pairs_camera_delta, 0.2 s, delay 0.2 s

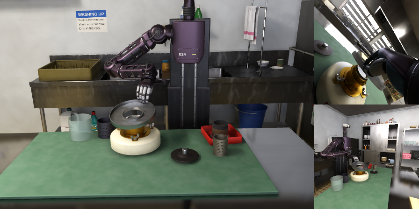R -50 -13 1317, -13 97 -19, -5 -19 -98, 0, tips 17 42 101, 17 51 104, 3 43 104, -10 40 100, -23 44 91. Base. Camera 601, -2 -95 -32

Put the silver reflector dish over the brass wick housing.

position x=+2 y=+17 z=+9 rotation rx=-0.3 ry=+0.1 rz=+0.2 thumb thumb_x=-7 thumb_y=+25 thumb_z=-17 index index_x=-1 index_y=-23 index_z=-13 middle middle_x=+1 middle_y=-8 middle_z=-4 ring ring_x=+1 ring_y=-4 ring_z=-2 little little_x=+0 little_y=+0 little_z=+0 | base forward=+0 left=+0 turn_left=+0.0
